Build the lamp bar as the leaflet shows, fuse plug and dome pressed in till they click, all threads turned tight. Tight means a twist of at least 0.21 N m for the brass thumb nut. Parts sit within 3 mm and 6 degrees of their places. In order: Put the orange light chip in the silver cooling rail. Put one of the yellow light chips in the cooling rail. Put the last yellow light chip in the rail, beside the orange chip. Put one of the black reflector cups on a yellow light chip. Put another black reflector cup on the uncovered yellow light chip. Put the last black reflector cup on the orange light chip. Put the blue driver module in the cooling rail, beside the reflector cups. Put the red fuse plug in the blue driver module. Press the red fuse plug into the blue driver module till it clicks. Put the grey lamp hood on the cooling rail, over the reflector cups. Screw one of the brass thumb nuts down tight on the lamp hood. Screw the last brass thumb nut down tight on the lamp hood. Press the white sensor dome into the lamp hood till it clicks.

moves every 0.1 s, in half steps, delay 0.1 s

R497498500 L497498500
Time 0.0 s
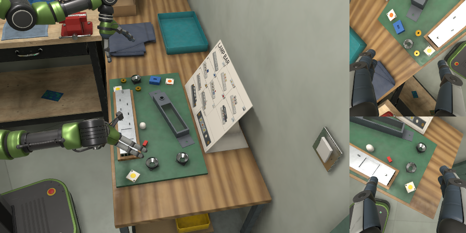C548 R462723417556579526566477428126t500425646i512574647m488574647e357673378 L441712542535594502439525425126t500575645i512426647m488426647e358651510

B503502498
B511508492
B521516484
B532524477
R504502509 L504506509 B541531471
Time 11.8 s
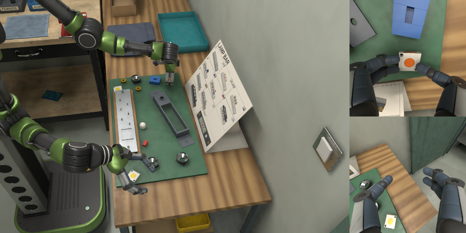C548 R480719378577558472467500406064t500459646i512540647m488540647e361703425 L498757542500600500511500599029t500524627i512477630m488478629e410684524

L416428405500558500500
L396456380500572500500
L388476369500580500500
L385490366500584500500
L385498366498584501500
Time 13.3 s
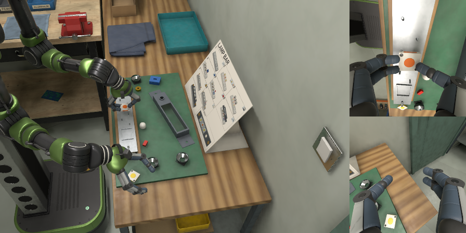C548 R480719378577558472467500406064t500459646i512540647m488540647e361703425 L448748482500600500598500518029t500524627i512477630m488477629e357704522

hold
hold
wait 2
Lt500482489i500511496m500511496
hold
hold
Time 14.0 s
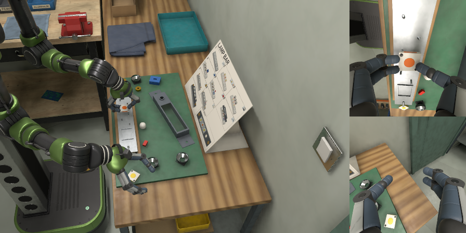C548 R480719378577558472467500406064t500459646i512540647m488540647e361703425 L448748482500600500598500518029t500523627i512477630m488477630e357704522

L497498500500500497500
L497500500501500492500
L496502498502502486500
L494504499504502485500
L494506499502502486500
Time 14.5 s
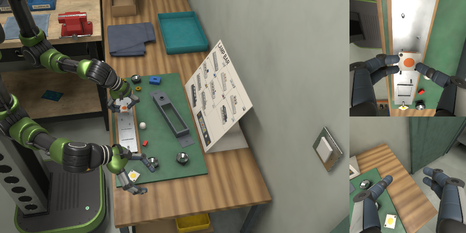C548 R480719378577558473467500406064t500459646i512540647m488540647e361703425 L448749482505600501598495517029t500523627i512477630m488477630e355704524

L497508500501500492500
L497512500
L498512501
L498512501
L498512501t500486494i500513495m500513495
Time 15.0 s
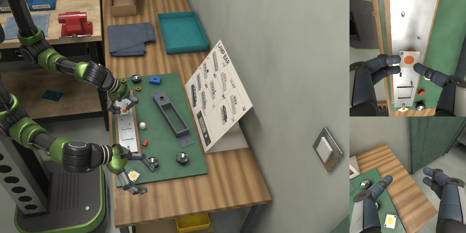C548 R480719378577558473467500406064t500459646i512540647m488540647e361703425 L448751481509600502598491517007t500509619i512485627m488485626e354704525

L498512501t500496502i500509498m500509498
L497512502t500512510i500493505m500493505
Lt500514511
Lt500511507
Lt500505503i500492504
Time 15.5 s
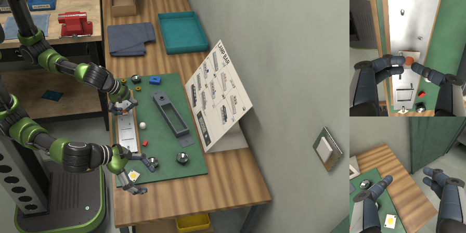C548 R480719378577558473467500406064t500459646i512540647m488540647e361703425 L448753481509600502598491517016t500518629i512485629m488484629e354704525

L498500501i500494503m500496503
L498500501i500494503m500496503
Li500494503m500495502
Li500495503m500496502
Lm500496502
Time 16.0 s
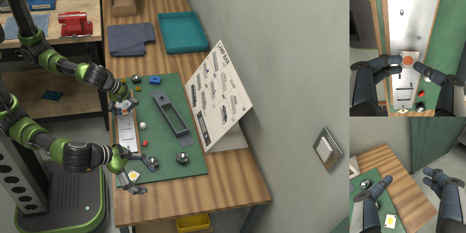C548 R480719378577558472467500406064t500459646i512540647m488540647e361703425 L448752481509600501598491517021t500520629i512481630m488481630e354704524

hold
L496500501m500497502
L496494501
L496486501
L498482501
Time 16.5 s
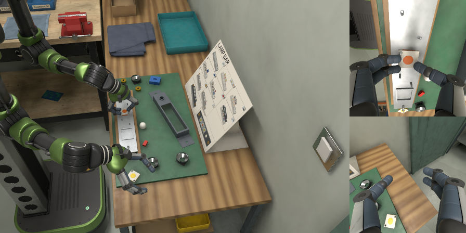C548 R480719378577558473467500406064t500459646i512540647m488540647e361703425 L448751481509600502598491517024t500520629i512478632m488479632e354704524

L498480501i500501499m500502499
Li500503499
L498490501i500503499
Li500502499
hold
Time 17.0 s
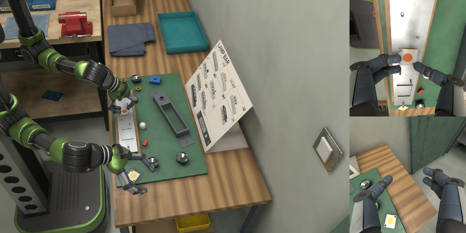C548 R480719378577558472467500406064t500459646i512540647m488540647e361703425 L448749481509600502598491517022t500520629i512481631m488481631e354704524

hold
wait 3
L497484500t500509500i500492500m500492500
L495470506t500514501i500486501m500487501
L485458541498498501500
L473458579498496504500i500493500m500493500
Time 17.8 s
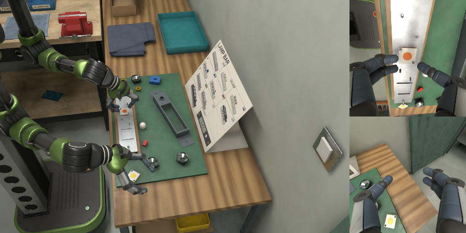C548 R480719378577558473467500406064t500459646i512540647m488540647e361703425 L448745483509600501598491517044t500531630i512470632m488470632e353704525

L461468620497496507500
L454482645499494508500
L449496658499494508500
L448512656499494508500
L455540642500494507500
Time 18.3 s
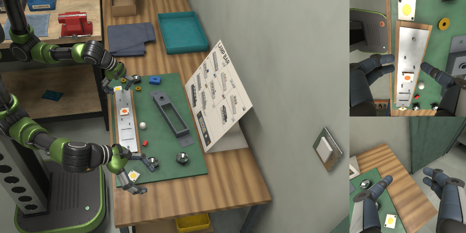C548 R480719378577558473467500406064t500459646i512540647m488540647e361703425 L439742510503600500598497521049t500533630i512468631m488468631e338703529

L460566618500496507500
L473578579
L483574545501498502500
L493552517
L496530505
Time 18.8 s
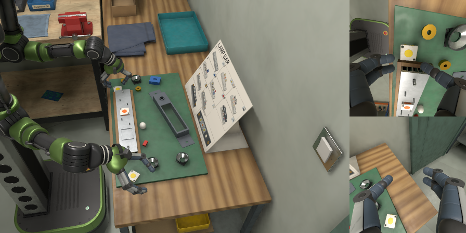C548 R480719378577558472467500406064t500459646i512540647m488540647e361703425 L434755526500600499597500523049t500533630i512468631m488468631e331701526

hold
hold
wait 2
L498506501
L498514501
L498524501
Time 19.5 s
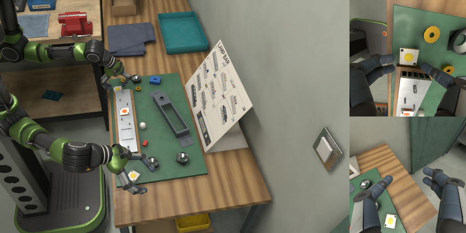C548 R480719378577558472467500406064t500459646i512540647m488540647e361703425 L434757526500600500597500523049t500533630i512468631m488468631e331701526

L498530501
L498526501
L500516500500500500500
hold
hold
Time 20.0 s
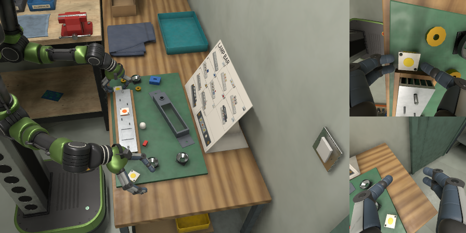C548 R480719378577558472467500406064t500459646i512540647m488540647e361703425 L434762526500600500597500523049t500533630i512468631m488468631e331701526

hold
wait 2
L498500501t500492499i500508499m500508499
Lt500488499i500512499m500512499
L497502500t500490499i500511499
Lt500499500i500501500m500501500
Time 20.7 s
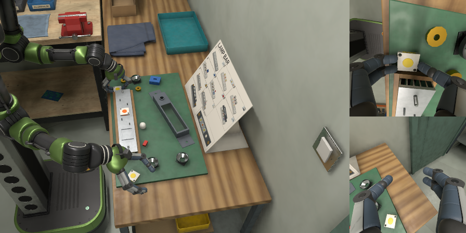C548 R480719378577558472467500406064t500459646i512540647m488540647e361703425 L434762527500600500597500523035t500527630i512475631m488474631e331701526

Lt500492496i500505498m500505498
Lt500484491i500510495m500510495
Lt500479487i500514493m500515493
Lt500482490m500514494
Li500513495
Lt500485492m500514495
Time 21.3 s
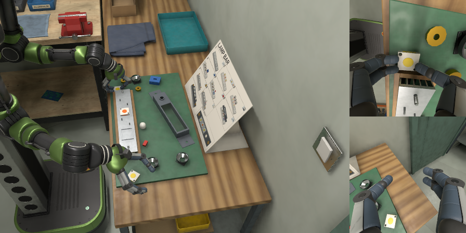C548 R479719378577558472467500406064t500459646i512540647m488540647e361703425 L434762526500600500597500523029t500522627i512476630m488476630e331701526

Lt500484492i500514495
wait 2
L498490501
L499474498
L505440489t500483490m500514494
L510414473
L523408436500504500500
L536422400500506500500
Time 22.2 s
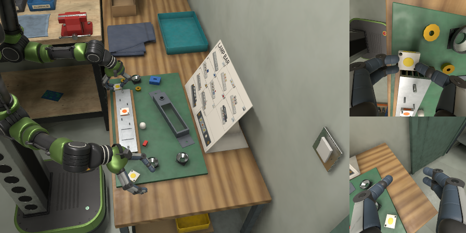C548 R480719378577558472467500406064t500459646i512540647m488540647e361703425 L435753524500600500597500523029t500522628i512476630m488476630e333702527

L548452372501508502500
L552478364500506500500
L543504385498506501500
L529518417
L513520453
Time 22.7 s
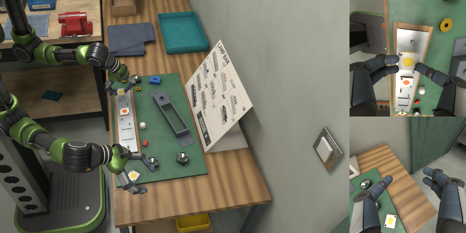C548 R480719378577558472467500406064t500459646i512540647m488540647e361703425 L444746500500600501598500519029t500522628i512476630m488476630e348704527

L505514479
L500508493
hold
hold
hold
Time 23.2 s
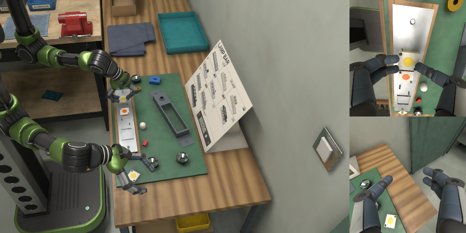C548 R480719378577558472467500406064t500459646i512540647m488540647e361703425 L446748496500600500598500518029t500522628i512476630m488476630e350704526

hold
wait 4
L497500502
L497504502
L497506502
L498510501
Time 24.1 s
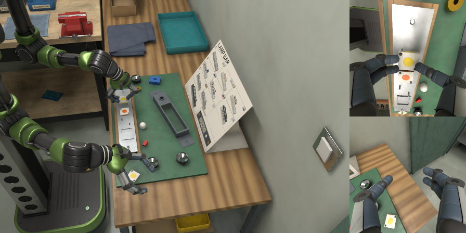C548 R480719378577558472467500406064t500459646i512540647m488540647e361703425 L446749496500600500598500518029t500522628i512476630m488476630e349704526

L497510500
L497512500
L497512500
L498512501
L498510501
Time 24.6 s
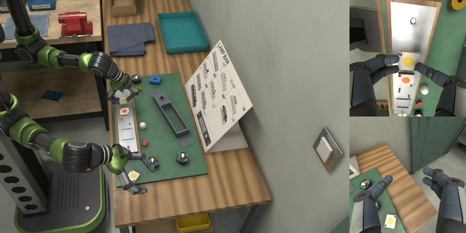C548 R480719378577558472467500406064t500459646i512540647m488540647e361703425 L446752496500600500598500518029t500522628i512476630m488476630e349704527

L498510501
L497510502
L496510501
hold
L497504500
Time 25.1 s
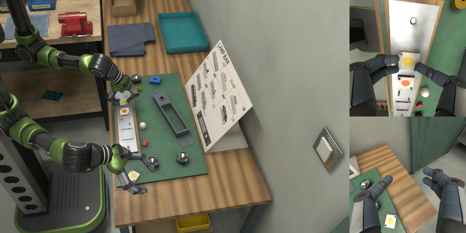C548 R480719378577558472467500406064t500459646i512540647m488540647e361703425 L446753496500600500598500518029t500522628i512476630m488476630e349704527

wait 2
L497502500t500491495i500507498m500507497
Lt500501500i500501500m500501500
L497500500t500502500i500499500m500499500
Lt500503500i500497500m500497500
L498498501t500504500i500495500m500495500
R498496501 L498494501t500509502i500492501m500492501
R497482500 L498484501t500510503
R494468492500502500500 L500472493500502500500t500507502
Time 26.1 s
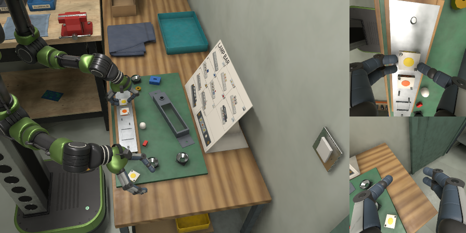C548 R480719378577558472467500406064t500459646i512540647m488540647e361703425 L446753496500600500598500518042t500529628i512470630m488470631e349704527

R483454466500510500500 L506462461500510500500t500502501
R471450440500518500500 L514458421500518500500
R468472429500520500500 L522466378500526500500
R470496435500518500500 L526480352500532500500
R481512457 L529492336500536500500
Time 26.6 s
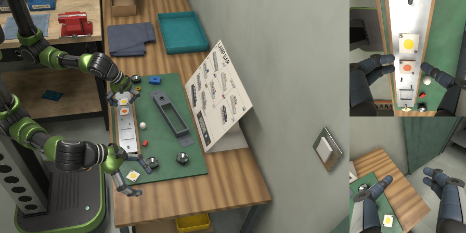C548 R476712369574558466459500409064t500459646i512540647m488540647e363703425 L448746484500600500600500508048t500533630i512468631m488468631e358704522

R489512478 L531496332500538500500
L530498330499538498500
R497502500499502498500 L529498333499538498500
L529498333497538500500
L529498333497538500500
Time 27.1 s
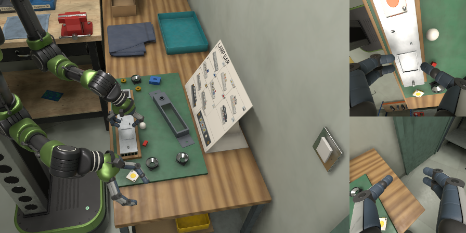C548 R474714365573558463455500411064t500459646i512540647m488540647e363703425 L455746450500600501598500482048t500533630i512468631m488468631e374699506

L531498332497538500500
R497498502 L531502334499536498500
L529518343499534498500
L527536360499532498500
L518552398497524500500
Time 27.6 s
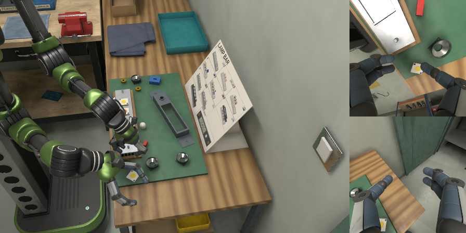C548 R474714365573557463455500411064t500459646i512540647m488540647e362703425 L461748416500600501591500458048t500533630i512468631m488468631e388687485

L509556441
L504546478
L499528496
hold
hold
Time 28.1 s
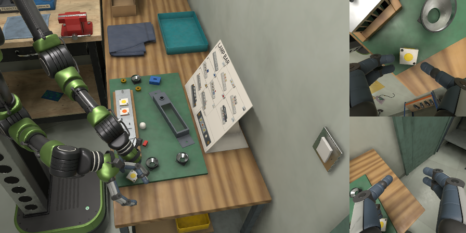C548 R474714365573557463455500411064t500459646i512540647m488540647e362703426 L463757405500600500587500451048t500533630i512468631m488468631e393681478

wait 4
L500498503
hold
L500498503
hold
hold
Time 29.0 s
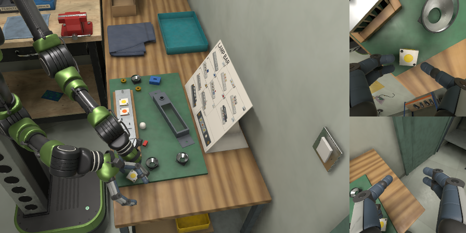C548 R474714365573557463455500411064t500459646i512540647m488540647e362703425 L463757406500600500587500451048t500533630i512468631m488468631e393681478

L498506501
L498512501
L498524501
L497528500
L498524501
L498516501
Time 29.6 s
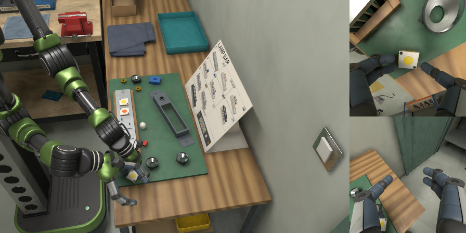C548 R474714365573557463455500411064t500459646i512540647m488540647e362703425 L463761405500600500587500451048t500533630i512468631m488468631e394679477

hold
hold
hold
hold
Lt500492500i500508500m500508500
Lt500488500i500512500m500512500
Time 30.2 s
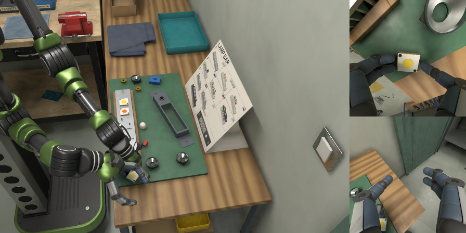C548 R474714365573557463455500411064t500459646i512540647m488540647e362703425 L463762405500600500587500451045t500532630i512469631m488469631e394679477

L497500502t500488500i500512500
Lt500497498i500502499m500502499
Lt500490493i500506496m500507496
Lt500482488i500512493m500512493
Lt500481489i500513494m500514493
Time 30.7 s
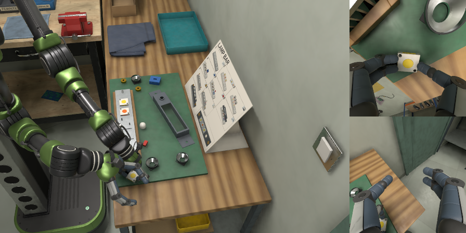C548 R474714365573557463455500411064t500459646i512540647m488540647e362703425 L463762405500600500587500451032t500524627i512475630m488475630e394679477

Lt500484492i500514494m500515494
Li500514495
Lt500484492
hold
L497504502
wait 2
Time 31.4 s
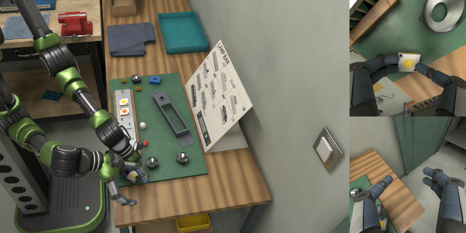C548 R474714365573557463455500411064t500459646i512540647m488540647e362703425 L463762405501600500587499451029t500523627i512476630m488476630e394679477

L495490504
L495472506
L494440519501496502500
L491414539500488500500t500482490
L483410579500476500500
L474426618500462500500
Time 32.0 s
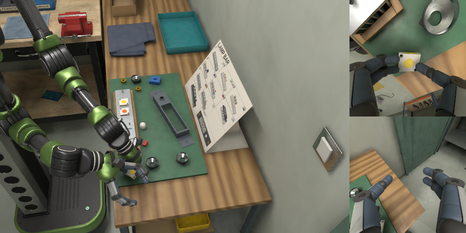C548 R474714365573557463455500411064t500459646i512540647m488540647e362703425 L463753409500600500589500454029t500523628i512477630m488477630e389686483

L467452648501452502500
L464476665501448502500
L463490670501446502500
L463498670503444500500
L463500667503446500500
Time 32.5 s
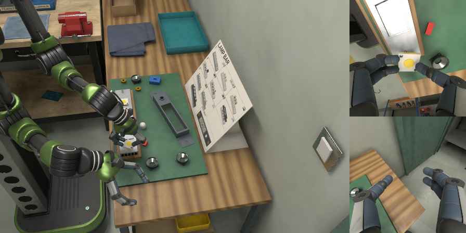C548 R474714365573557463455500411064t500459646i512540647m488540647e362703425 L457745438500600499599500484029t500523628i512477630m488477630e376698503

L466504658503448500500
L472510629502458499500
L479518597502468499500
L487518557
L494514529
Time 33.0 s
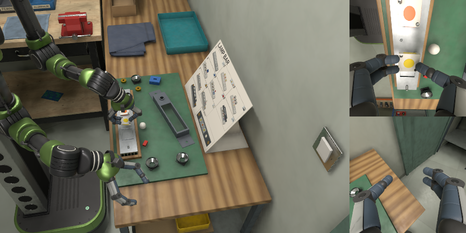C548 R474714365573557463455500411064t500459646i512540647m488540647e362703425 L451747465500600500599500515029t500523628i512477630m488477630e366702515

L497506510500496500500
hold
hold
Lt500482488i500512495m500512495
hold
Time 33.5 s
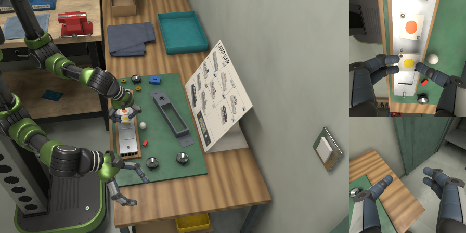C548 R474714365573557463455500411064t500459646i512540647m488540647e363703425 L451748467500600500598500518029t500523628i512477630m488477630e365702516

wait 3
L498498501
hold
hold
L498498501500500497500
L497500502501500492500
L496502501503500488500
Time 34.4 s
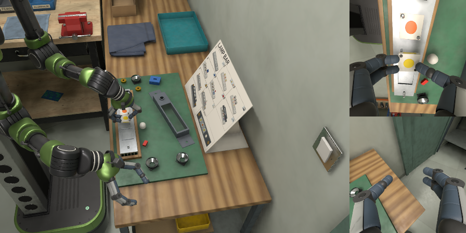C548 R474714365573557463455500411064t500459646i512540647m488540647e362703425 L451748467501600500598499518029t500523627i512477630m488477630e365703516

L494504502504500485500
L496506501502500486500
L497508502
L497512502
L498512501
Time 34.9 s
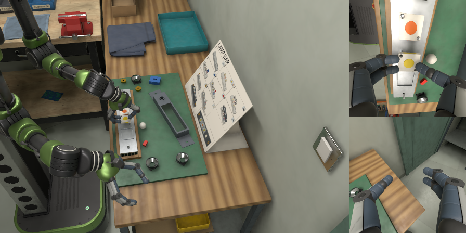C548 R474714365573557463455500411064t500459646i512540647m488540647e362703425 L451750467509600502598491518029t500523627i512477630m488477630e362703518

L498512501
L498510501
L497510502
L497510502
L498512501
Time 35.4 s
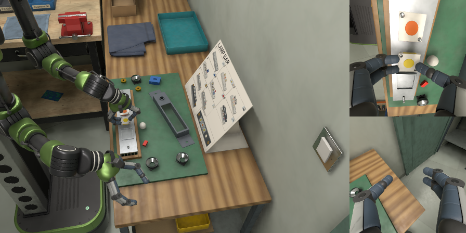C548 R474714365573557463455500411064t500459646i512540647m488540647e363703425 L451752467509600502598491518029t500523627i512477630m488477630e361703518

L498512501
hold
L498504501
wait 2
Lt500486491i500509497m500510497
L497500500t500495497i500503499m500503499
Lt500501500i500499500m500499500
L497498500t500502500i500498500m500498500
L498496501t500504500i500497500m500497500
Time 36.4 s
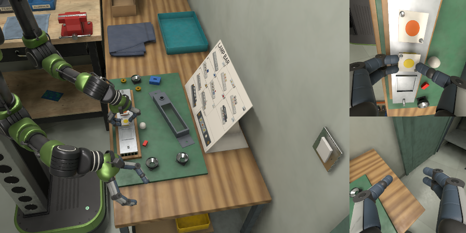C548 R474714365573557463455500411064t500459646i512540647m488540647e363703425 L451754467509600502598491518031t500524627i512475630m488475630e362703518

L498494501t500505501i500496500m500496500
R501494504500498500500 L498484501
R503488510500494500500 L498470504498498501500t500503501i500497500m500497500
R508482521500486500500 L499448518486482505500t500502501
R517478534498478501500 L500432537471462514500t500502501
